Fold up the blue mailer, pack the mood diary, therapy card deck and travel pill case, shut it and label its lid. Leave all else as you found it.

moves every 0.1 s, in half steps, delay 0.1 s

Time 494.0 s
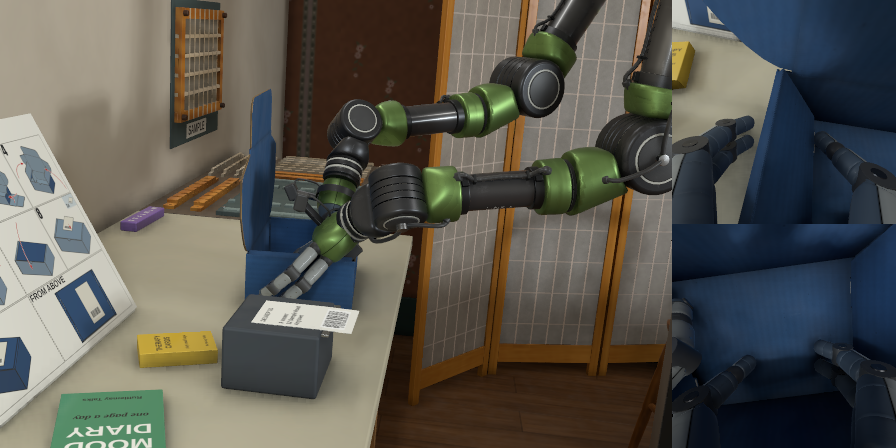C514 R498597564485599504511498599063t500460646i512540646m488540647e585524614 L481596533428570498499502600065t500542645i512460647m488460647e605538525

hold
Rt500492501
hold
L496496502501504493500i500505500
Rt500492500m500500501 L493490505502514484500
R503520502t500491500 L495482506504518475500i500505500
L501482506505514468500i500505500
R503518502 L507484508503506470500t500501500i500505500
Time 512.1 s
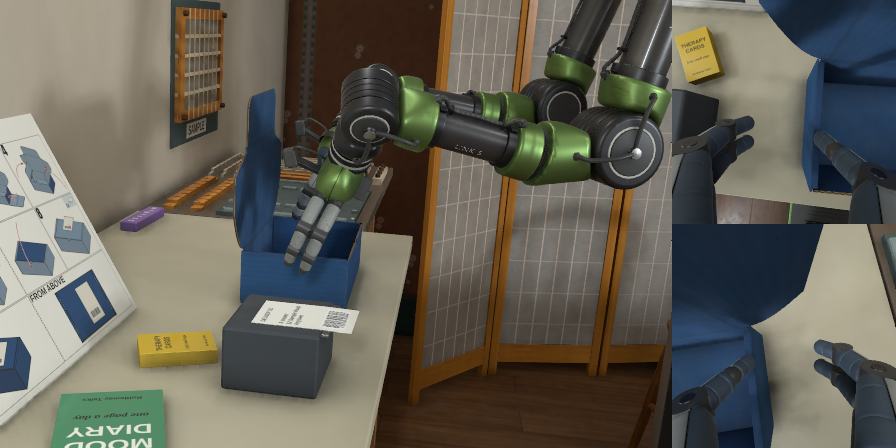C514 R490579599456589512520497598065t500459645i512541647m488540647e601533628 L492579522463593500514506599065t500542645i512460646m488460646e593536522

R509512505 L499488502
R509496505 L499478502
R508476503t500499502 L502472501
R508468503 L503472500
hold
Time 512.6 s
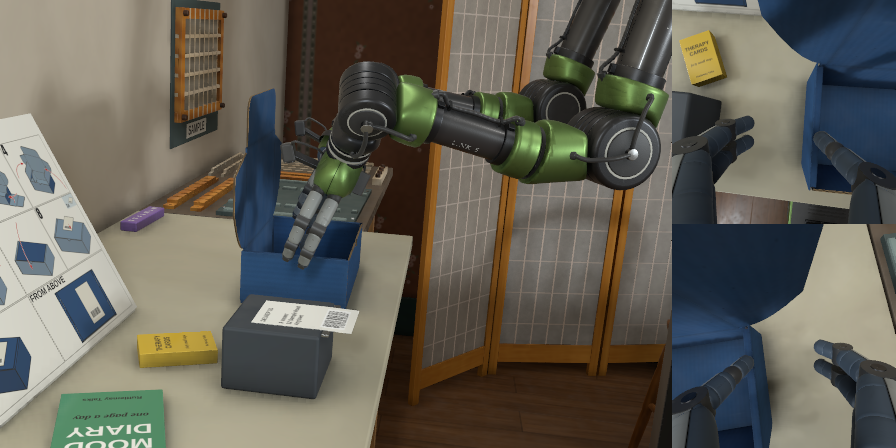C514 R490578599458590513520495598065t500458646i512541647m488540647e602533628 L491576522463593499514507599065t500542646i512460646m488460646e593536522

Rt500501499 L504490501
hold
hold
hold
R515478527497502500500 L486486466504492495500t500504499i500495500m500496500
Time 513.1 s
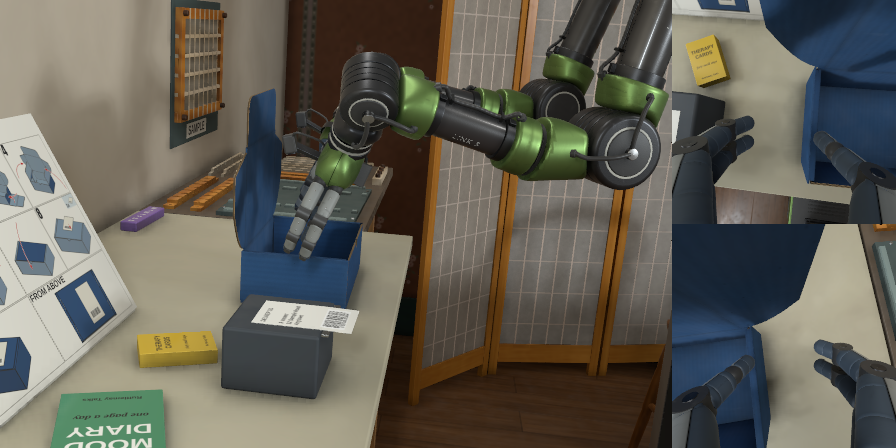C514 R491575599458590514519493598064t500459646i512541647m488540647e601533628 L491574522463593499514507599065t500542646i512460646m488460646e593536522

R531458555494504501500 L470474431506484489500t500513499i500487500m500487500
R547454585492506501500 L456472394507476485500t500520500i500479500m500479500
R558466601491506498500 L451482378507476485500t500526500i500475500m500475500
R562476612493506499500 L446492368505474484500t500524499i500476499m500476499
R562480615493506499500 L445496366505476484500t500527492i500472492m500472492
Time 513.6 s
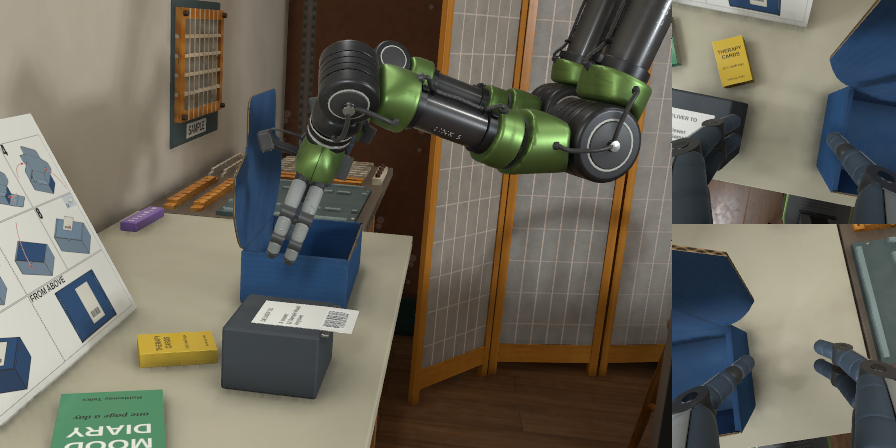C514 R498568612459590511522498597064t500459645i512541647m488540647e611536633 L484571505471596499502502600111t500565646i512437647m488437647e579531514

R564480616493506499500 L444498364504474482500t500519492
R564480616493506499500 L445500366504476482500
R564480616493506499500 L449512376504474482500
R563482618493506499500 L456524394502476484500
R563482618491506498500 L472524429501482488500
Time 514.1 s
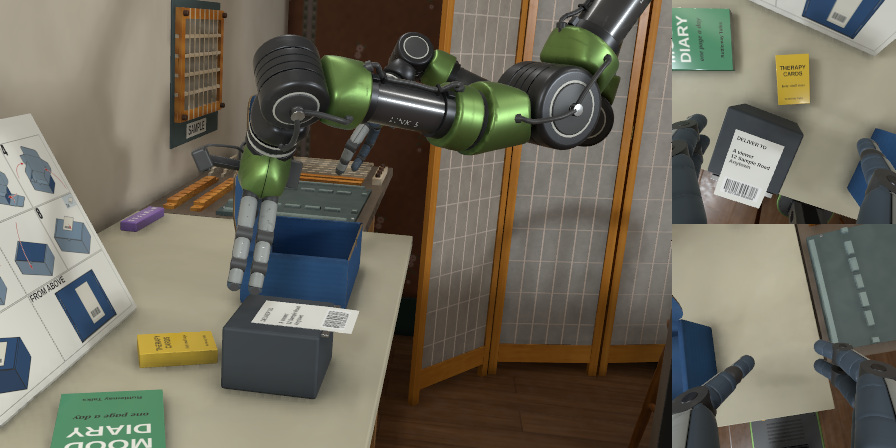C514 R511564636459591508526503596064t500459645i512541647m488540647e622538636 L471572478484599498484499599126t500587638i512413639m488414639e559516498

R560482611
R544486580496504499500
R525494545
hold
R503500505
